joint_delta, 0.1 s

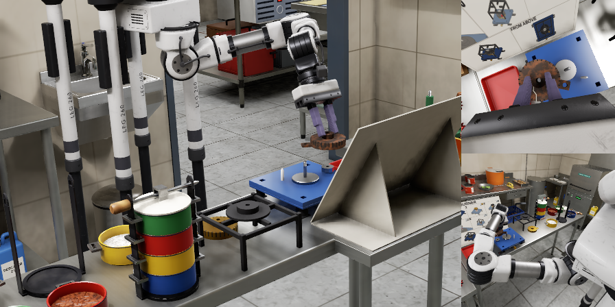R joints -54 100 84 109 96 69 -38, 812 -51 155, 46 -18 -87, -34 -94 1, 28. Torso joints 679. Camera 1888 -1534 760, -65 68 -34, 74 67 -5

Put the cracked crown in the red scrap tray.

R453503505494517503466473
